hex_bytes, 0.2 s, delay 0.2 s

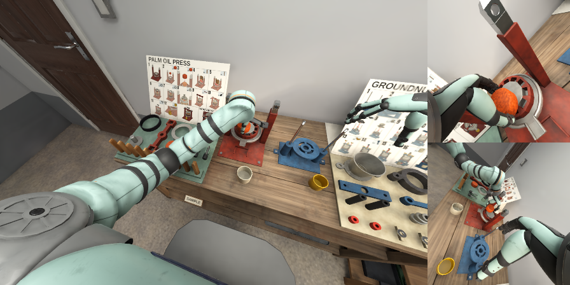R 361 276 216, 0 100 -1, -67 0 74, 81, tips 13 -10 103, 18 89 104, 3 90 105. L 104 452 402, -1 100 -1, -30 -1 -95, 52, tips 13 -8 105, 18 -72 105, 3 -72 105. Base. Head 18 46. Camera 569, -4 81 58, 100 5 0

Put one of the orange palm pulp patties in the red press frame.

8008008008008008000008008008008008008008008008008127EA7FB80080080089B800800800800800800800800800800800800800800
